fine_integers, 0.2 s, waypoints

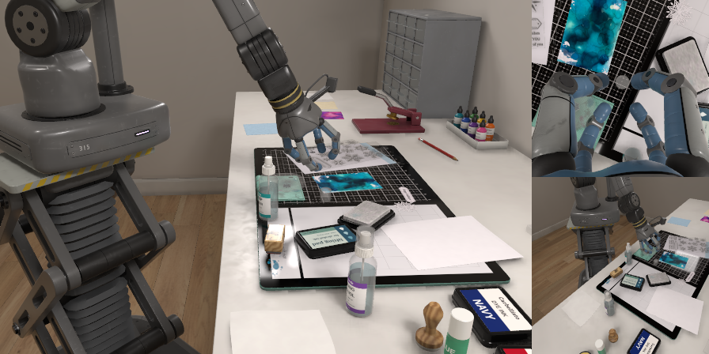R 387 304 97, 18 48 -86, 44 -82 -36, 35, tips 0 -24 122, 24 0 122, 0 24 122, -24 0 122. Camera 889 -380 408, -63 67 -38, 73 68 -1
38725,30424,9706,-26087,-5473,-3937,3479,0,-2447,12220,2377,0,12166,0,2371,12166,-2376,0,12165

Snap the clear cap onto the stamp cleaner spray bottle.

39288,31107,6564,-26046,-6077,-3749,3811,0,-2588,12307,2588,0,12303,0,2582,12303,-2586,0,12303
